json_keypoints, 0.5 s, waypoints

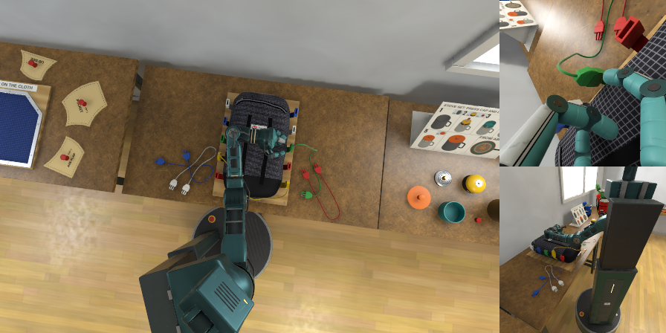R 413 417 179, 70 -30 -64, -60 22 -77, 52, tips 0 30 106, 32 18 153, -32 18 153. Base. Camera 205 205 1524, 2 12 -99, 96 -28 -1
{"arm": {"points": [328.4, 453.0, 256.4, 434.6, 408.4, 207.1, 391.4, 424.6, 151.9], "thumb": [0.0, 29.5, 106.4], "index": [31.9, 18.4, 152.7], "middle": [-31.5, 18.2, 152.7]}, "base": [0.0, 0.0, 0.000]}

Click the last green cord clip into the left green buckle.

{"arm": {"points": [369.2, 424.8, 336.5, 449.3, 375.4, 253.8, 394.5, 402.7, 215.8], "thumb": [0.0, 29.4, 106.4], "index": [32.1, 18.3, 152.7], "middle": [-31.8, 17.9, 152.6]}, "base": [0.3, 0.0, 0.000]}
